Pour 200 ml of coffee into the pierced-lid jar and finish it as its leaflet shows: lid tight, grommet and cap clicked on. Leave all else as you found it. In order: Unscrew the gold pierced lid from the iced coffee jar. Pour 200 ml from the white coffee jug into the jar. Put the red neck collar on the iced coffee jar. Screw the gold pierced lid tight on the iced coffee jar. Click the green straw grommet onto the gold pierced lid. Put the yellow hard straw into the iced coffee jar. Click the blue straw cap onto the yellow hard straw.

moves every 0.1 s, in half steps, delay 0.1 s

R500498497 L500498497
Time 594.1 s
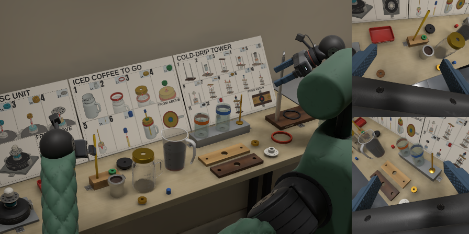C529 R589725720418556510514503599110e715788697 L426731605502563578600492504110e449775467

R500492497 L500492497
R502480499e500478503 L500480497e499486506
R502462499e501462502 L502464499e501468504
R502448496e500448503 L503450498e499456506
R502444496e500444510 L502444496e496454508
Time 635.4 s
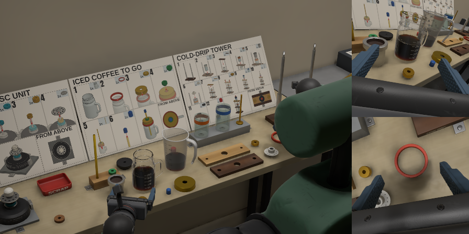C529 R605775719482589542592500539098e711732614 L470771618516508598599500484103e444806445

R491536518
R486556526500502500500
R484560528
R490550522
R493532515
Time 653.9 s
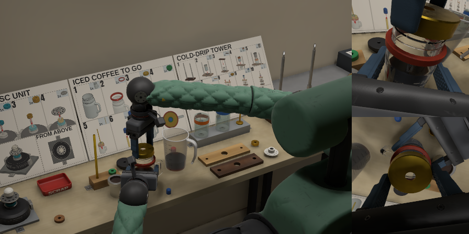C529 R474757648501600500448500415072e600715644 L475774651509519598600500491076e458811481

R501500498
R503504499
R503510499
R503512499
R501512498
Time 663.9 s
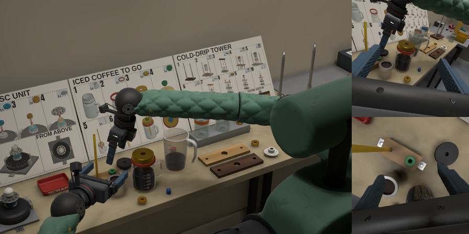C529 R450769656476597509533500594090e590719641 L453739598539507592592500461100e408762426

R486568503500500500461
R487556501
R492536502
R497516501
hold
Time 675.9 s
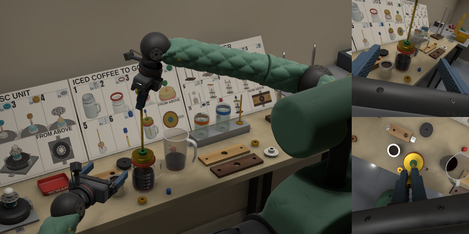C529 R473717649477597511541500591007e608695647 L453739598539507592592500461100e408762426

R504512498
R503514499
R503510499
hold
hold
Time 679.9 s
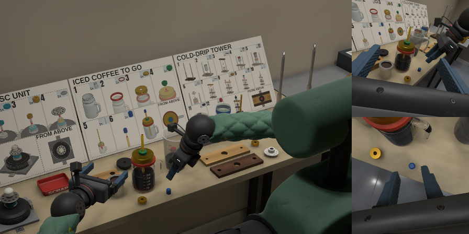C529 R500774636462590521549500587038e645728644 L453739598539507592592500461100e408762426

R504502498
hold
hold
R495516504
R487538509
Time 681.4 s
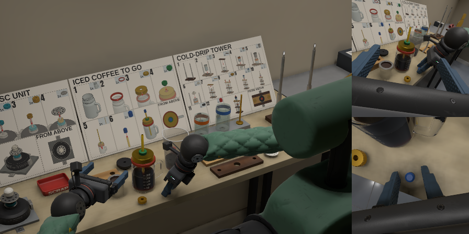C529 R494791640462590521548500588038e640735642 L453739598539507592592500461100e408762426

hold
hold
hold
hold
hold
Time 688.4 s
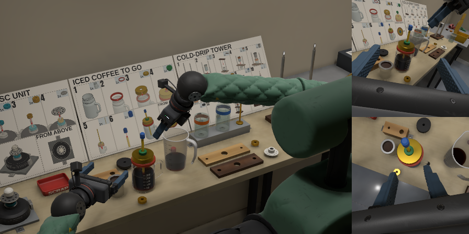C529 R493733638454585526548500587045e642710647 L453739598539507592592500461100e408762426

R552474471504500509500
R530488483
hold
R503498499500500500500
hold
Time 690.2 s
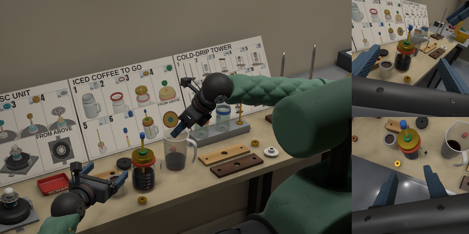C529 R502729633450582528549500587045e649709646 L453739598539507592592500461100e408762426

done
